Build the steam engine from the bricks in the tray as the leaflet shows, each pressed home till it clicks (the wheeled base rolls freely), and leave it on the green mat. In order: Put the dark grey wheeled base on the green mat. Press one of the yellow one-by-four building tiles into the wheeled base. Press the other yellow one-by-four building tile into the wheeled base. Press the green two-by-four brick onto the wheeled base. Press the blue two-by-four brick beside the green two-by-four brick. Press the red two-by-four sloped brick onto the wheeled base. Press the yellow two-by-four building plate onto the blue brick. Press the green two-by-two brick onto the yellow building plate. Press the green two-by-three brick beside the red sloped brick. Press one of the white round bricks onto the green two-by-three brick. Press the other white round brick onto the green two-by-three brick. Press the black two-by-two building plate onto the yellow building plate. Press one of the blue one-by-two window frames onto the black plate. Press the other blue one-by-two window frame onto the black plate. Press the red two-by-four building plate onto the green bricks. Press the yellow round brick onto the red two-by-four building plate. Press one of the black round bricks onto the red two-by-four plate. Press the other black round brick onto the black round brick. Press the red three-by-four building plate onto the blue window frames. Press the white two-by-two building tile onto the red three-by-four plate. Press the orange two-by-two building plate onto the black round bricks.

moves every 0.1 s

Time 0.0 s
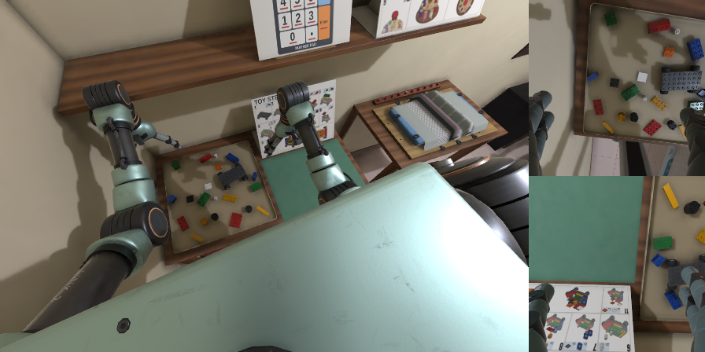C563 R521652362500600500409500460126t500425646i512574647m488574647e552619293 L409638345500600500592500540126t500575645i512426647m488426647e435601272 E476563

R500499499 L500499499
E508499
E530497
L500499498 E562493
E596490
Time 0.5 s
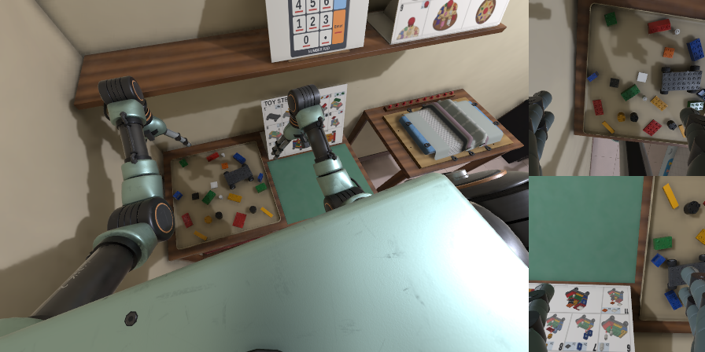C563 R532652360500600500405500468126t500425646i512574647m488574647e557619288 L420638353500600500595500532126t500575645i512426647m488426647e439601278 E482563

E625486
E645484
E653483
E649484
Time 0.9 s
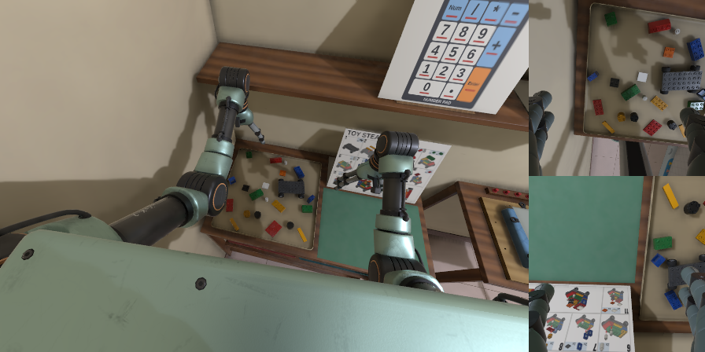C559 R592653324500600500402500522126t500425646i512574647m488574647e576620250 L492639377500600500597500478126t500575645i512426647m488426647e470602303 E513559

E632486
E604489
E568493
hold
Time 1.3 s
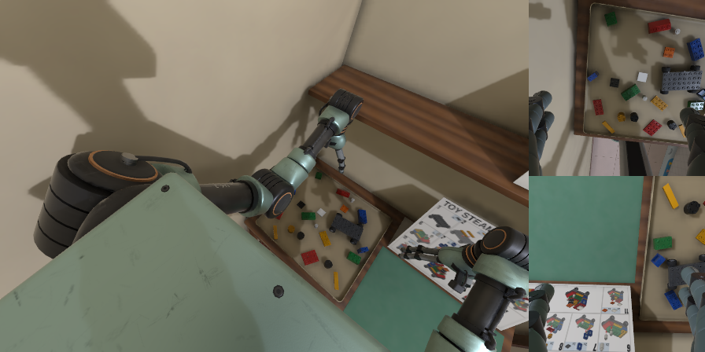C556 R623654270500600500424500565126t500425646i512574647m488574647e574621213 L559639364500600500576500435126t500575645i512426647m488426647e505603309 E541556

hold
hold
hold
hold
hold
